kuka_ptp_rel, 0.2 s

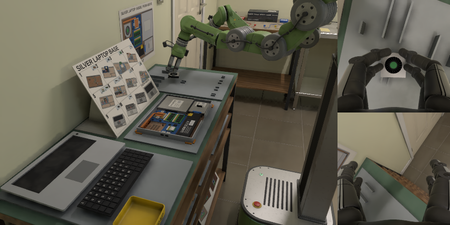R joints 8 -12 60 79 133 102 -74, 613 -339 958, 62 -35 -70, -73 -58 -36, 126, tips 18 -77 146, 18 76 146, -18 77 145, -18 -76 145. L joints -27 37 39 23 135 101 -78, 683 -47 866, 33 9 -94, 28 -96 1, 12, tips 18 16 143, 18 -12 143, -18 -29 147, -18 29 146. Torso joints 643. Base. Camera 183 1308 1392, 31 -82 -47, -94 -35 -1

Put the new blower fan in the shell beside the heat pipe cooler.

R: PTP_REL {A1 0.03, A2 0.08, A3 -0.05, A4 -0.08, A5 0.05, A6 -0.05, A7 0.01}
L: PTP_REL {A1 1.68, A2 -3.08, A3 3.79, A4 1.19, A5 -6.10, A6 7.06, A7 8.32}
L: GRIP(11.7)
